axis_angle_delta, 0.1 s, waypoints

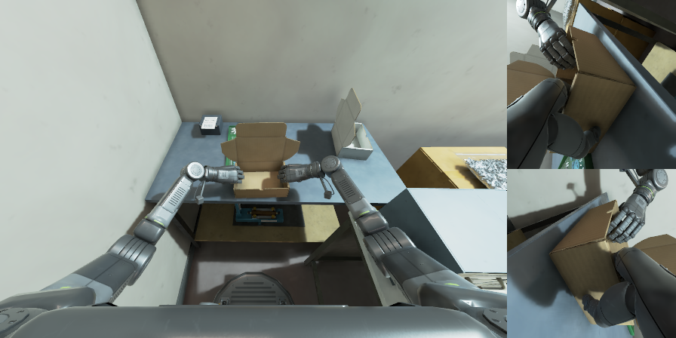R 537 -149 27, 47 25 -85, -21 96 17, 4, tips 15 41 121, 19 60 124, 4 60 124, -12 59 122, -29 61 109. L 532 83 27, 50 -20 -84, 10 98 -18, 4, tips 14 -40 121, 21 -59 124, 4 -59 124, -13 -60 121, -28 -62 109. Base. Head 0 50. Camera 67 0 664, 64 0 -77, 0 -100 0

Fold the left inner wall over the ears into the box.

right position: -2.0 2.0 -0.5; rotation: 0.78 -0.02 0.62 1.0; gripper: 0.0; thumb: 0.2 2.1 -0.9; index: 0.0 -1.3 -0.5; middle: 0.0 -0.3 -0.1; ring: 0.0 -0.4 -0.2; little: 0.0 -0.1 0.0
left position: -1.5 1.5 -0.5; rotation: -0.56 0.83 0.08 0.5; gripper: 0.0; thumb: 0.4 -2.2 -1.0; index: 0.0 1.0 -0.3; middle: 0.0 0.5 -0.2; ring: 0.0 0.1 0.0; little: 0.0 0.2 0.0
base: 0.1 0.0 0.0
head: -0.3 0.0
